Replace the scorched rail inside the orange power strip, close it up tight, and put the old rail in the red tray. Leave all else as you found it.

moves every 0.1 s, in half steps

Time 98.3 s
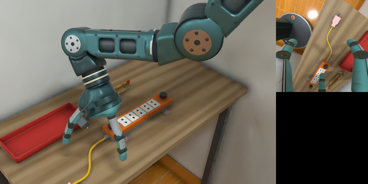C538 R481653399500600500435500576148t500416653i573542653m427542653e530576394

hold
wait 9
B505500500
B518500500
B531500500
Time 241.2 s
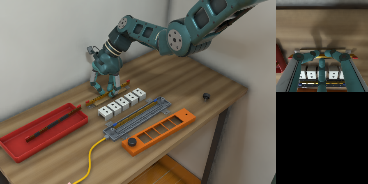C538 R482679479500600500598500522018t500483653i515509653m485509653e533599432

hold
Rt500506500i495497500m505497500
hold
Rt500506500i495497500
Rt500504498i495497498m504497498
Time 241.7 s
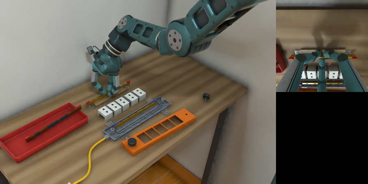C538 R482679479500600500598500522009t500488653i511507653m489507653e533599432

R500496500t500507496i491495495m509495495
R500492500t500508495i490494493m511494493
R500486500i491495494m511493493
R500478500t500504498i494496496m510494494
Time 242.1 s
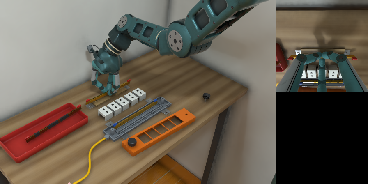C538 R482678479500600500598500522003t500492650i507504650m489506652e534599431

R500470500
R500462500
R512464489t500504498
R533470467
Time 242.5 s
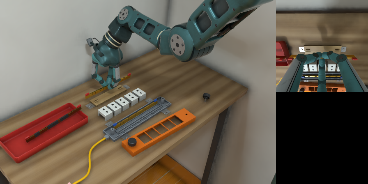C538 R482671479500600500598500522003t500491651i507504650m489506652e535601429

R556480442t500505498i493496496
R570486426t500506497i492495495m512493493
R578496418t500507496i491495494m513492492
R580504416i490494494m514492492
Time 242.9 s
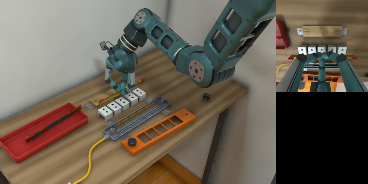C538 R495668465500600500598500522002t500492650i507504650m489506652e547610413

R573510422
R563516432
R546522453
R523528478t500503499i495497497m510494495
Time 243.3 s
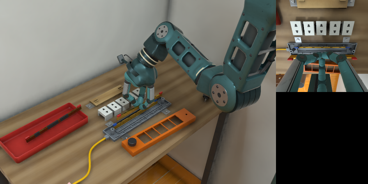C538 R508671451500600500598500522002t500492650i507504650m489506652e557614397

R505526497
R498518500
R498510500t500504498
hold
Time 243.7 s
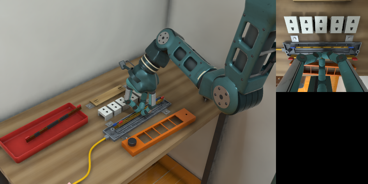C538 R509675451500600500598500522002t500492651i507504650m489506653e557614397

hold
hold
hold
R498508500
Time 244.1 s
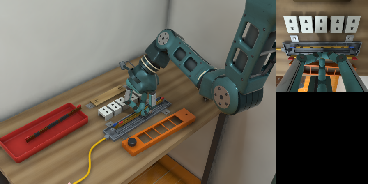C538 R509675451500600500598500522002t500492651i507504650m489506653e557614397

R498516500499498502500
R498518499
R498514500
R498512500
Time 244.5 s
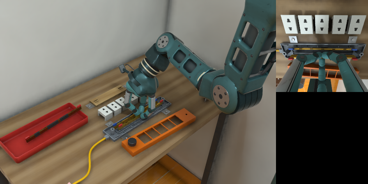C538 R509678450499600499597501523002t500492651i507504650m489506653e557614397

R500510500
R500508500
R500508500
R500506500
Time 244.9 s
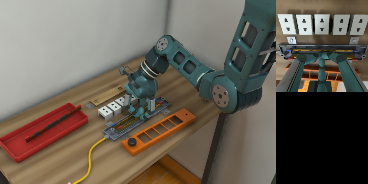C538 R509680450499600499597501523002t500492651i507504650m489506653e557614397

R500504500
Ri494496497m511494494
Rt500505497i492496495m512493493
Rt500504498i494496497m511494494
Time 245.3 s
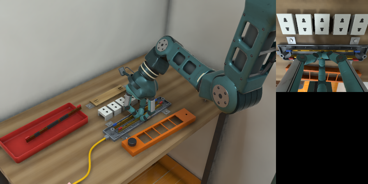C538 R509680450499600499597501523002t500492651i507504650m489506652e557614397

Rt500505497i493496495m512493493
Rt500506497i492495495
Rt500503498i496497497m509495495
Rt500496500i502501500m502499498
Rt500492502i507504502m498501500
Rt500492502i508504502m497502500
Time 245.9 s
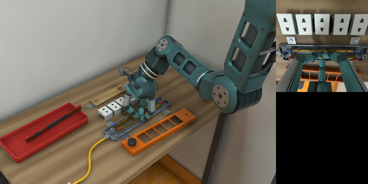C538 R509681450499600499597501523008t500488651i510506651m488507652e557614397

Rt500494502i507504503
Rt500494502i505503502m497502501
R500500500t500494502
R500498500i504502502
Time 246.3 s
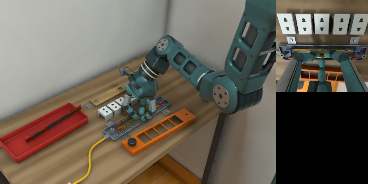C538 R509680450499600499597501523015t500483652i514508652m486508652e557614397

R500496500t500496502m498501501
R500494500i503502501
R500488500t500499501
R500486500m501500500
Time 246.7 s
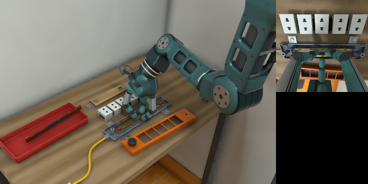C538 R509678450499600499597501523020t500481654i516510653m485509653e557614397

R500484500t500503499i499499499
R500486498i498499499
R500488500i497499500
R500492500i498499500
